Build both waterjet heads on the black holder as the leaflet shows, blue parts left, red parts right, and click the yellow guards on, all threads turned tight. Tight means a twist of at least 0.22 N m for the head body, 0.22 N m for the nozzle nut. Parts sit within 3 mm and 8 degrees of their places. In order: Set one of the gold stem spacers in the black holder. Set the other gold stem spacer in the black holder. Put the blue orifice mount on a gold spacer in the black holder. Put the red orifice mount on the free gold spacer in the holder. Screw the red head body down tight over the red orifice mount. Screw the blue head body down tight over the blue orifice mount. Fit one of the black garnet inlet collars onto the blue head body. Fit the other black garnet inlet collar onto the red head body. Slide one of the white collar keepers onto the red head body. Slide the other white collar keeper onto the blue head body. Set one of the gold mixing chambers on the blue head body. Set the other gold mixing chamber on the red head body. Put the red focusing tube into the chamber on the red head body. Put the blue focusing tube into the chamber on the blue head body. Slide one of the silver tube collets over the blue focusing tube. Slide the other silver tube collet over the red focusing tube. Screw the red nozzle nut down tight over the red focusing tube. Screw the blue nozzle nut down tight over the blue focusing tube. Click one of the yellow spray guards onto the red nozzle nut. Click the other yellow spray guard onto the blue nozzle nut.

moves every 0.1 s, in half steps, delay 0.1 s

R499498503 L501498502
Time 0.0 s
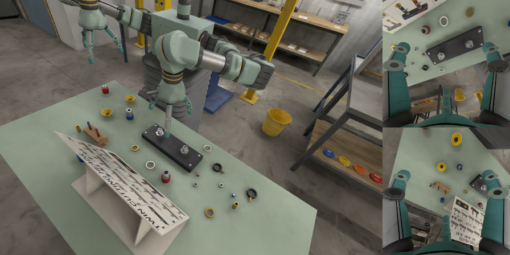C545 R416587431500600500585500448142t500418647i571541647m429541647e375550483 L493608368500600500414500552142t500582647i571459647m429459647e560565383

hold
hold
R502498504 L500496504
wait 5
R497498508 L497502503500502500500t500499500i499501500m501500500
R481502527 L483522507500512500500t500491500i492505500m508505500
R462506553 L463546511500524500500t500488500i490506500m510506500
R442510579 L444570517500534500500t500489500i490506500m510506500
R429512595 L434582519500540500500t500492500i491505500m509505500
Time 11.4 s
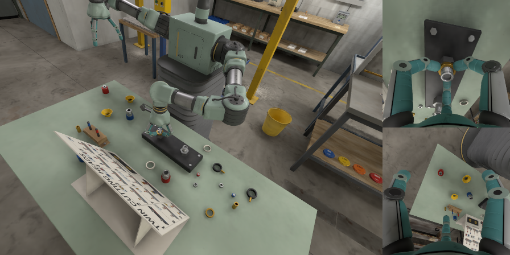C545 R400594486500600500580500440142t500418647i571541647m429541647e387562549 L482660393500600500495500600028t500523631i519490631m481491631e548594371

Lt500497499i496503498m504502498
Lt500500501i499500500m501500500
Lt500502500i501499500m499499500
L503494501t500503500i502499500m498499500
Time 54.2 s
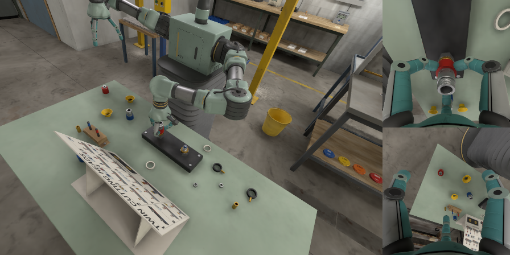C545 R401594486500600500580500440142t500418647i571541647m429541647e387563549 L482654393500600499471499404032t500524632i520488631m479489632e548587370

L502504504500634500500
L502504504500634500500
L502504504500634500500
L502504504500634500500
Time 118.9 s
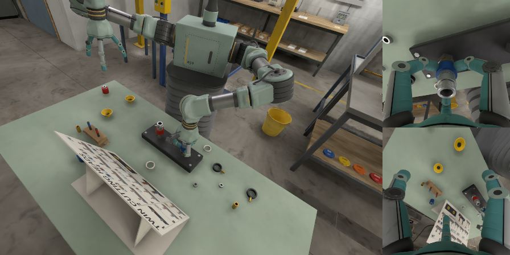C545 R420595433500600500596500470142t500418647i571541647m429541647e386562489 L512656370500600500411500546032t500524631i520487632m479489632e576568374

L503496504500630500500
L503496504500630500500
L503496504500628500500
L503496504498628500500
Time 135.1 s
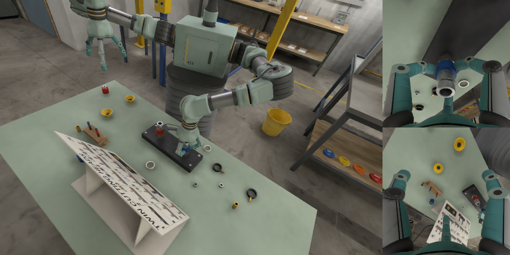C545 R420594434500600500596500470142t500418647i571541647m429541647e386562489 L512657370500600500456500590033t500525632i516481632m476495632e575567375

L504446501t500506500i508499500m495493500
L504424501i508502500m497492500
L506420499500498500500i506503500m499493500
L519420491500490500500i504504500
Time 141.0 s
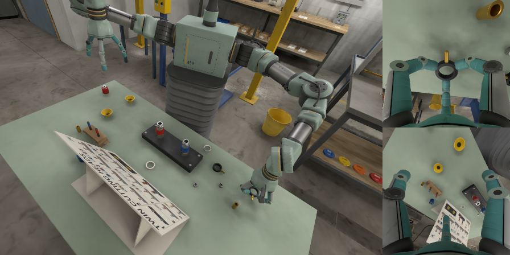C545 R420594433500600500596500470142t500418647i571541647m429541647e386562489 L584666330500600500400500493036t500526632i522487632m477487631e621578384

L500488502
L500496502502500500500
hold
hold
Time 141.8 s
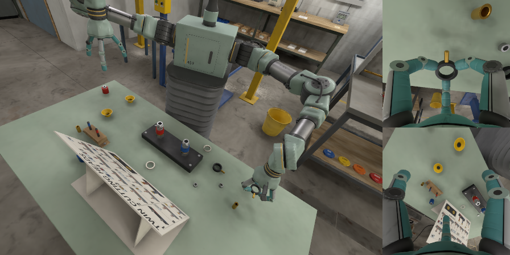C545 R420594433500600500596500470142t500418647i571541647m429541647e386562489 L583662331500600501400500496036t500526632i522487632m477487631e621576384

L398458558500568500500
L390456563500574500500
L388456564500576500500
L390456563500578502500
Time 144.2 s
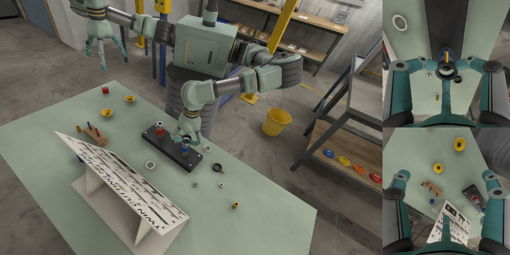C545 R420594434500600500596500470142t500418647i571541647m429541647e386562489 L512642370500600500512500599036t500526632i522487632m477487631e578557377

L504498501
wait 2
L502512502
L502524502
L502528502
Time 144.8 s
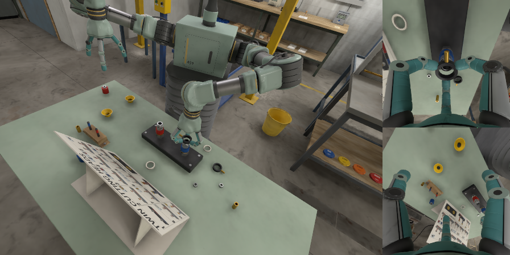C545 R420594434500600500596500470142t500418647i571541647m429541647e386562489 L512642370500600500512500599036t500526632i522487632m477487631e578558377

L500520502
L500514502
L503512504
hold
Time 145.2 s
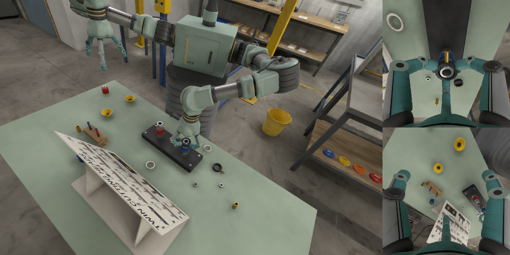C545 R420594434500600500596500470142t500418647i571541647m429541647e386562489 L512647370500600500512500599036t500526632i522487632m477487631e577561376

hold
hold
L502506502
L502514502
L502520502
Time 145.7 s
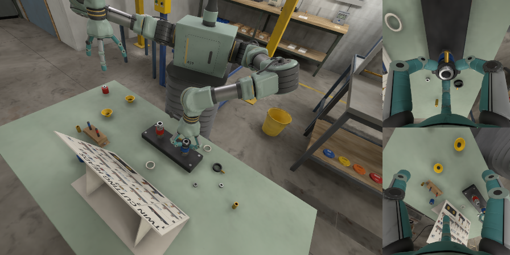C545 R420594434500600500596500470142t500418647i571541647m429541647e386562489 L512649370500600500512500599036t500526632i522487632m477487631e577562376

L502516502
L502510502
hold
hold
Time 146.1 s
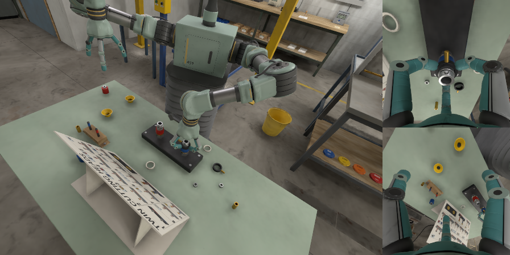C545 R420594434500600500596500470142t500418647i571541647m429541647e386562489 L512652370500600500512500599036t500526632i522487632m477487631e576564375

hold
Lt500496498i495503498m505503498
Lt500500501i499500500m501500500
Lt500502500i501499500m499499500
L502494502t500503500i502499500m498499500
L502474502t500504500i503498500m497498500
L502450502t500503500
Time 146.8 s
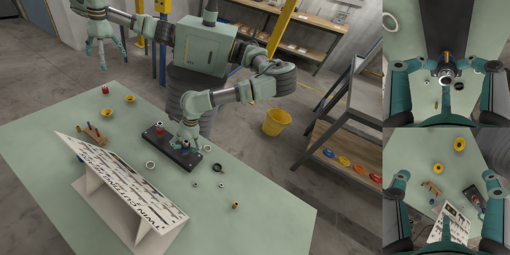C545 R420594434500600500596500470142t500418647i571541647m429541647e386562489 L512652370500600500512500599041t500529632i524486632m476486632e576564375

L502438502500498500500i503499500m498499500
L504438501500490500500t500501500i502499500
L514442498500466500500
L527444494500438500500
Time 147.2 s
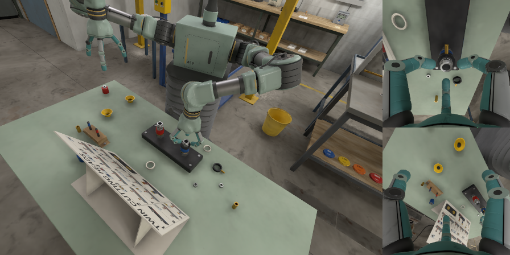C545 R420594434500600500596500470142t500418647i571541647m429541647e386562489 L512642370500600500508500600046t500531632i527485632m473484632e578558377

L545466487500412500500
L556492485500398500500
L564510482500392500500
L566516482500390500500
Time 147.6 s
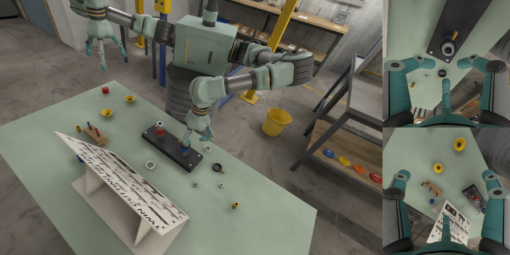C545 R420594434500600500596500470142t500418647i571541647m429541647e386562489 L519637368500600500455500590046t500531632i527484632m473484632e585555378

L564520484502390500500
L562524484502390500500
L558530485502390500500
L556534485500390500500
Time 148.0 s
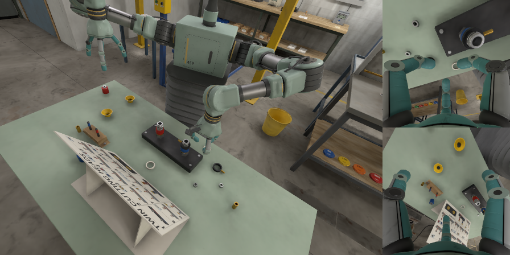C545 R420594434500600500596500470142t500418647i571541647m429541647e386562489 L531641364500600500409499541046t500531632i527484632m473484632e596559378

L553540488500390498500
L553542488500390498500
L551542486500390500500e537536504
L551542486500390500500
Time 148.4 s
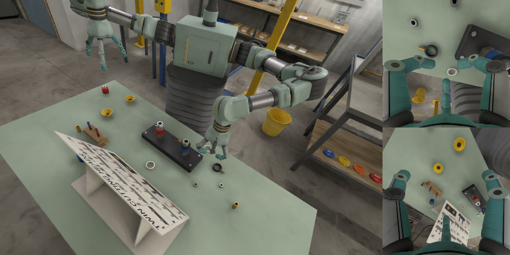C545 R420594434500600500596500470142t500418647i571541647m429541647e386562489 L540649362500600500404500473046t500531632i527484632m473484632e604566379

L551548486500390500500
L547552489500394500500
L535562493500410500500
L521564495500430500500
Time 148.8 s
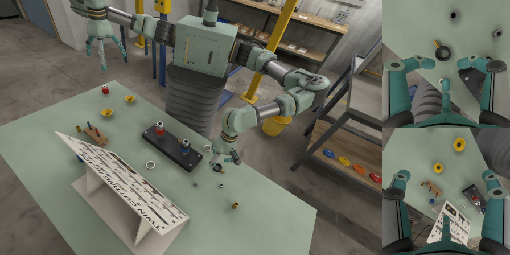C545 R420594434500600500596500470142t500418647i571541647m429541647e386562489 L549658359500600500442500419046t500531632i527484632m473484632e611573380

L510548498500458500500
hold
hold
hold
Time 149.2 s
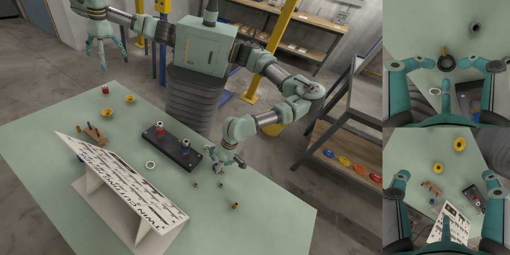C545 R420594433500600500596500470142t500418647i571541647m429541647e386562489 L550666358500600500464500407046t500531632i527484632m473484632e613580380

hold
hold
hold
L500496502
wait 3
L502514502
L502532502
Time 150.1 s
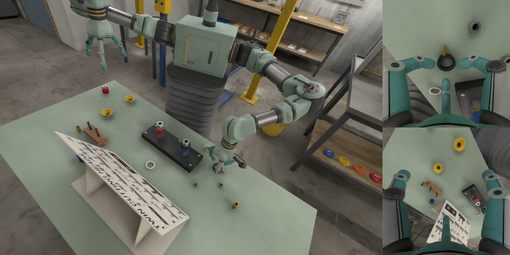C545 R420594434500600500596500470142t500418647i571541647m429541647e386562489 L550665359500600500464500407046t500531632i527484632m473484632e613580380

L502540502
L502534502
L502518502
L502508502
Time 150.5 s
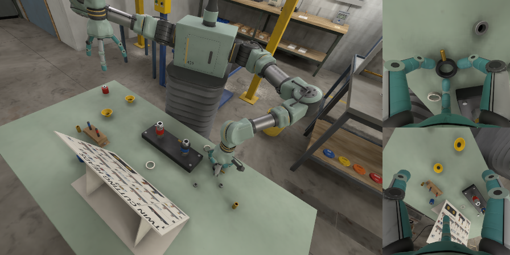C545 R420594433500600500596500470142t500418647i571541647m429541647e386562489 L550671358500600500464500407046t500531632i527484632m473484632e612584380

Lm499500501
Li501500501
Lt500501501
Lt500497500i497502501m503502500
Lt500496500
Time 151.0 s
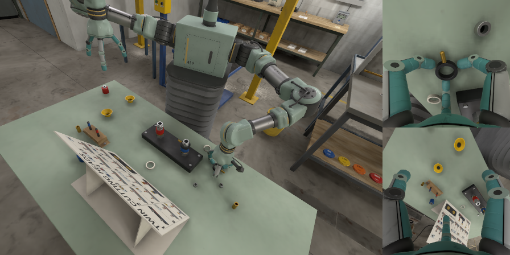C545 R420594434500600500596500470142t500418647i571541647m429541647e386562489 L550672358500600500464500407046t500531632i527484632m473484632e612584380

Lm504502500
Lt500495501i496502501m504502501
Lm501501501
Lt500501500i499501500m499500500
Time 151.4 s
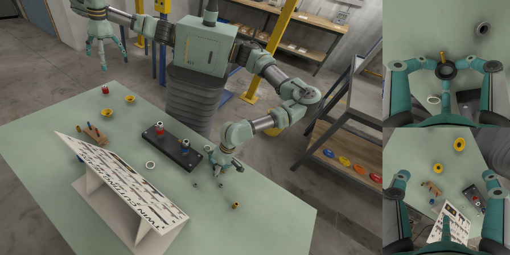C545 R420594434500600500596500470142t500418647i571541647m429541647e386562489 L550672358500600500464500407039t500527632i524486632m476486632e612584380

Lt500498498i497502498m504503498
Lt500495496i492505495m508506495
L500498502t500492496i490506495m512507494
L502480502
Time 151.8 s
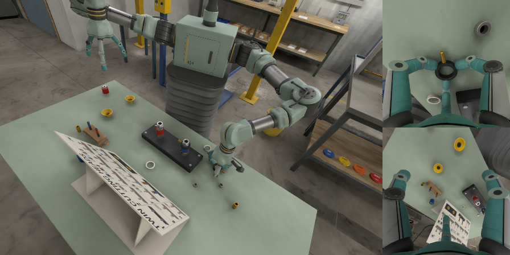C545 R420594434500600500596500470142t500418647i571541647m429541647e386562489 L550672358500600500464500407036t500526632i522487631m477487632e612584380

L503460504m510506495
L502444502
L500444502
L500460502
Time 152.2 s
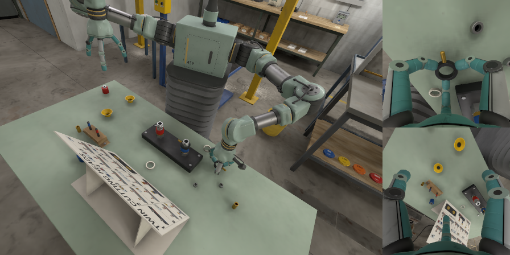C545 R420594434500600500596500470142t500418647i571541647m429541647e386562489 L551666358500600500464500407036t500526632i522488631m478487632e613581380

hold
hold
hold
hold
hold
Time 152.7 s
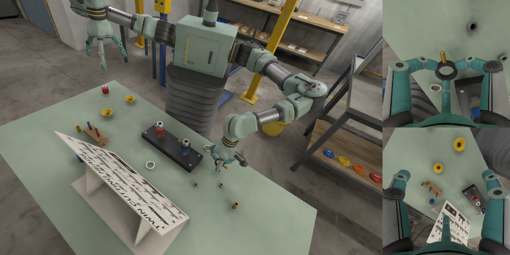C545 R420594434500600500596500470142t500418647i571541647m429541647e386562489 L550663358500600500464500407036t500526632i522488631m478487632e613579380

L480480503500526500500
L456462507500554500500
L430442507498580500500e432452480
L419432510498594500500
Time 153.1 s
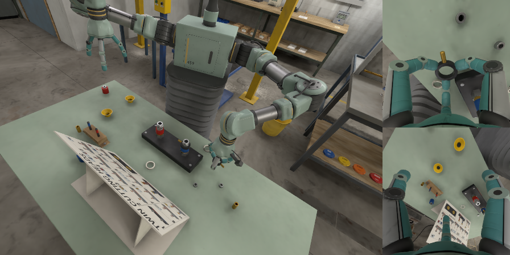C545 R420594434500600500596500470142t500418647i571541647m429541647e386562489 L546659359500600500446500416036t500526632i522488631m478487632e611577379

L410426510498602500500
L411426512500606500500
L413426511500606500500
L413430515500606500500i491504496m509507495
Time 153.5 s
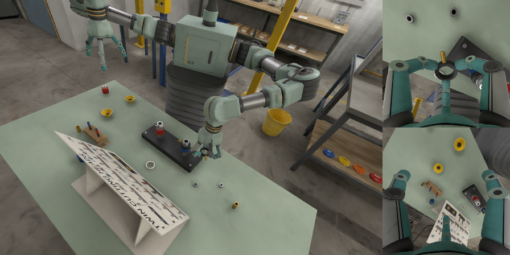C545 R420594434500600500596500470142t500418647i571541647m429541647e386562489 L529646360500600500406500465036t500526632i522488631m478487632e597566377

L414438521500606500500
L415448529500608502500
L417458539498608502500
L420468549498606502500
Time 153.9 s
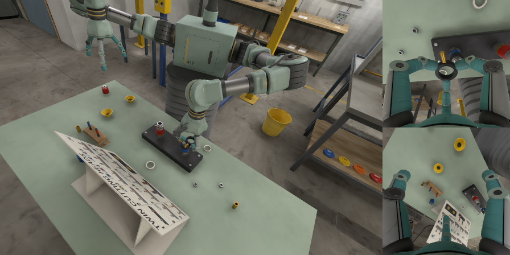C545 R420594434500600500596500470142t500418647i571541647m429541647e386562489 L513636364500600500405500531036t500526632i522487631m478487632e582558377

L422480558498606500500
L423490566500606500500
L424500574500606500500
L425508580500606502500
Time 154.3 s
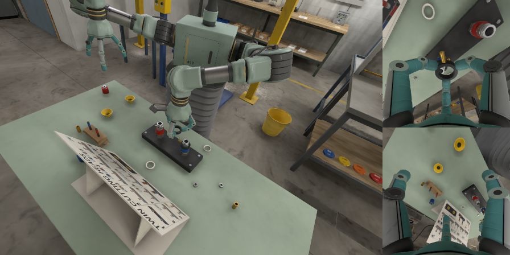C545 R420594434500600500596500470142t500418647i571541647m429541647e386562489 L500633373500600500438500578036t500526632i522487631m478487632e568554378

L426514584500606502500
L430520583500602502500
L447534565500584500500
L468546541500562502500
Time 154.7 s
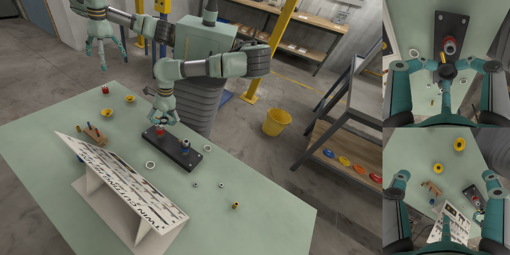C545 R420594434500600500596500470142t500418647i571541647m429541647e386562489 L485636390500600500506500600036t500526632i522487631m478487632e554555381

L487538520500534502500
hold
hold
L504498501500500500500
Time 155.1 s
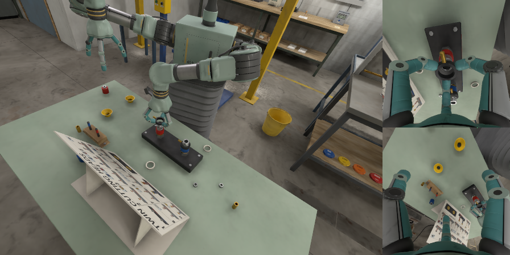C545 R420594433500600500596500470142t500418647i571541647m429541647e386561488 L482642393499600500527500596036t500526632i522487631m478487632e548559382

hold
hold
L502512502
L502524500
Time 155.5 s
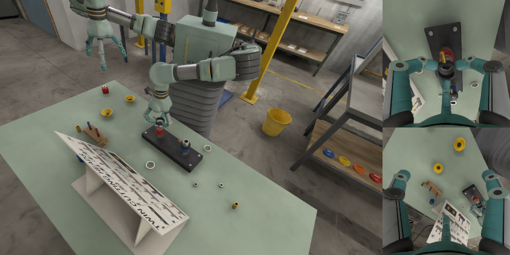C545 R420594434500600500596500470142t500418647i571541647m429541647e386562489 L482642393500600500527500596036t500526632i522487631m478487632e548559382

L502528500
L502520500
L502514502
L502512502
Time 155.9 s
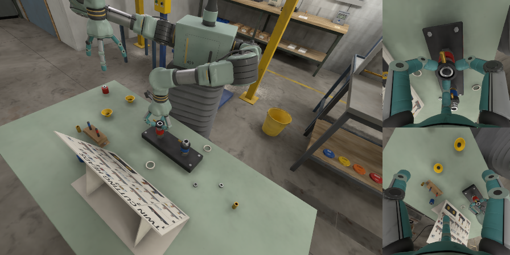C545 R420594434500600500596500470142t500418647i571541647m429541647e386562489 L482647393500600500527500596036t500526632i522487631m478487632e547562381

hold
hold
hold
L504506501
L504514501
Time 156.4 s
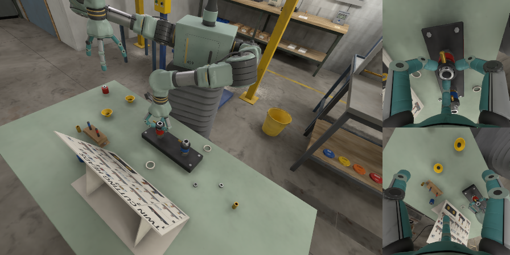C545 R420594434500600500596500470142t500418647i571541647m429541647e386562489 L481648393500600500527500596036t500526632i522487631m478487632e547563381

L502518502
L502516502
hold
hold
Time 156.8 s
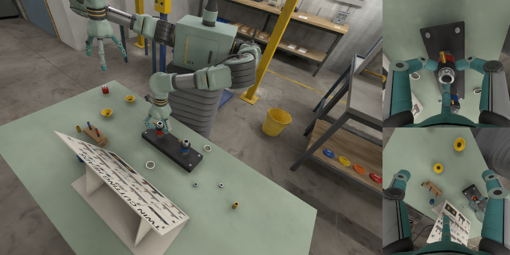C545 R420594434500600500596500470142t500418647i571541647m429541647e386562489 L482651393500600500527500596036t500526632i522487631m478487632e546565381

L502498502
hold
hold
Lt500496499i496503498m505504498
Lt500500501i499500500m501500500
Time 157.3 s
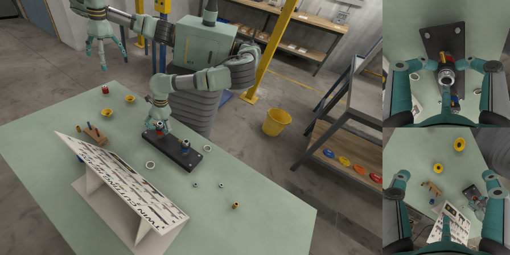C545 R420594434500600500596500470142t500418647i571541647m429541647e386562489 L482652393500600500527500596036t500526632i522487631m478487632e546566381

Lt500502500i501499500m499499500
L502494502t500503500i502499500m498499500
L502476502t500504500i503498500m497498500
L502452502t500503500
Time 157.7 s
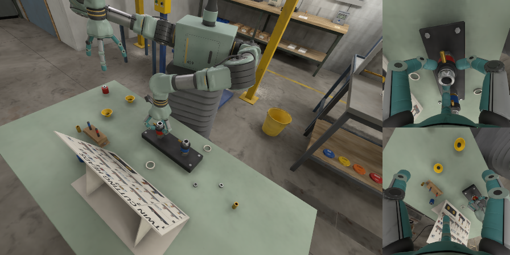C545 R420594434500600500596500470142t500418647i571541647m429541647e386562488 L482652393500600500527500596041t500529632i524486632m476486632e546566381

L504432501i502499500m498499500
L512424502500502500500i502499500m498499500
L542436498500508500500
L576456493500514500500
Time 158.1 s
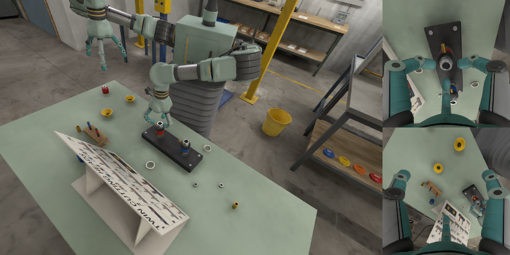C545 R420594434500600500596500470142t500418647i571541647m429541647e386562489 L482640393499600500528500596046t500531632i526485632m473484632e548559381

L605486486500516500500
L617508484500518500500
L617524486500518498500
L615532487500518498500
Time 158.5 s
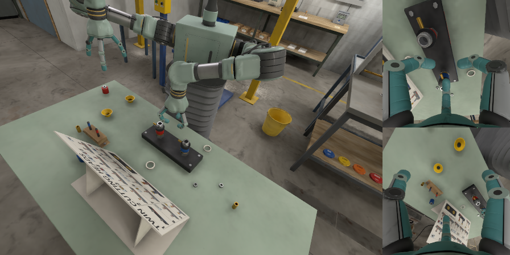C545 R420594434500600500596500470142t500418647i571541647m429541647e386561488 L500638390499600500538500593047t500531632i527484632m473484632e564554379

L611542487500516498500
L609548487500518500500
L607554488500518500500
L603558488500518500500
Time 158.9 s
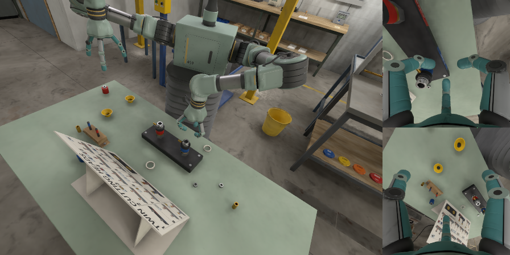C545 R420594434500600500596500470142t500418647i571541647m429541647e386562489 L520646387500600500548500588047t500531632i527484632m473484632e582557377

L599566489500516500500
L590572490500516500500
L566572494500512500500
L538566498500508500500
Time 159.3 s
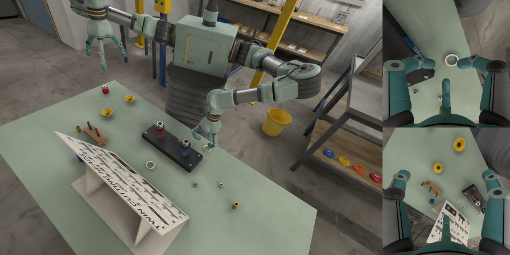C545 R420594434500600500596500470142t500418647i571541647m429541647e386562489 L538659385499600500557500582047t500531632i527484632m473484632e597564377

L516542500
hold
L502502502
hold
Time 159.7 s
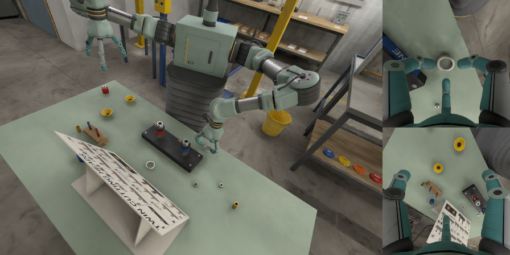C545 R420594434500600500596500470142t500418647i571541647m429541647e386562489 L541666385499600500559500581047t500531632i527484632m473484632e600570377

hold
hold
L500514500
L500528500
L500534500
